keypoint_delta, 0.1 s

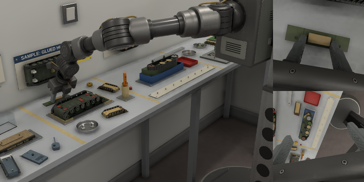R 293 187 1810, 0 100 0, 98 0 -20, 110. L -350 674 1399, -34 87 37, 74 0 67, 48. Base. Camera 694, -1 42 91, 100 2 0

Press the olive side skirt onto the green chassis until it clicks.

R500500500 L501499500470501474529501528 B500500500
